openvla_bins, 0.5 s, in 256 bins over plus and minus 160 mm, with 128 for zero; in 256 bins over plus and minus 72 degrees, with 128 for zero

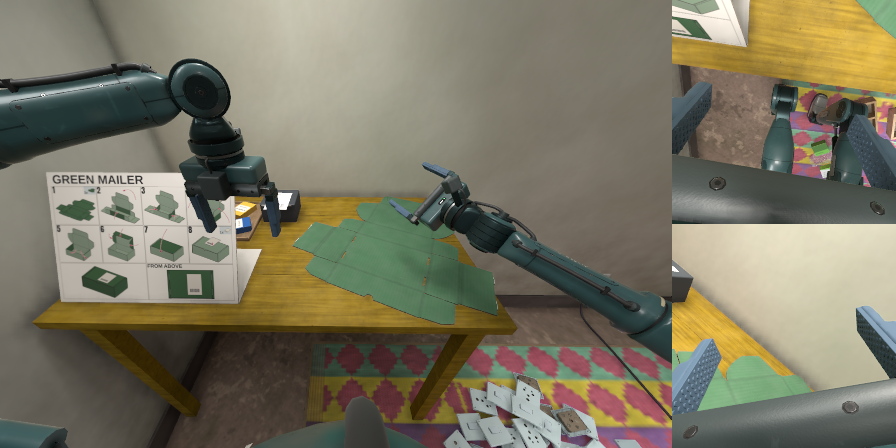R 187 -95 560, -46 -53 71, 65 -75 -14, 110. L -166 4 397, 0 81 58, 100 6 -8, 110. Base. Camera 1242, 0 -81 -58

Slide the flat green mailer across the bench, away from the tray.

227 149 177 81 152 193 255 128 128 128 128 128 128 255 128 128 128
